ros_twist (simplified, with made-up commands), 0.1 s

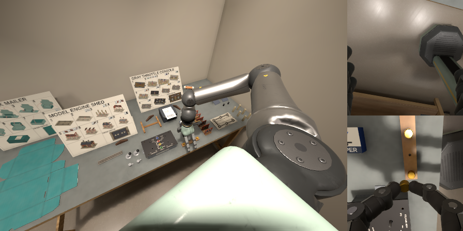R 393 -326 85, 0 -1 -100, -99 17 -1, 9, tips 0 -15 145, 23 87 141, 0 12 146, -23 87 141. L 316 482 384, 0 0 -100, 0 -100 0, 126, tips 0 76 145, 23 -74 147, 0 -74 147, -23 -74 147. Base. Head -34 49. Camera 116 -45 741, 54 -37 -75, -57 -82 0

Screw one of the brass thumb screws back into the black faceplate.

right_twist: {linear: {x: 0.120, y: 0.181, z: 0.005}, angular: {x: 0.00, y: -0.01, z: -0.03}}
right_gripper: {position: 0.000}
right_thumb: {thumb_x: 0.000, thumb_y: 0.000, thumb_z: 0.000}
right_index: {index_x: 0.000, index_y: 0.000, index_z: 0.000}
right_middle: {middle_x: 0.000, middle_y: 0.000, middle_z: 0.000}
right_ring: {ring_x: 0.000, ring_y: 0.000, ring_z: 0.000}
left_twist: {linear: {x: 0.005, y: 0.004, z: -0.003}, angular: {x: 0.00, y: 0.00, z: 0.00}}
left_gripper: {position: 0.126}
left_thumb: {thumb_x: 0.000, thumb_y: 0.000, thumb_z: 0.000}
left_index: {index_x: 0.000, index_y: 0.000, index_z: 0.000}
left_middle: {middle_x: 0.000, middle_y: 0.000, middle_z: 0.000}
left_ring: {ring_x: 0.000, ring_y: 0.000, ring_z: 0.000}
cmd_vel: {linear: {x: 0.000, y: 0.000}, angular: {z: 0.00}}
head: {pan: 0.00, tilt: 0.00}
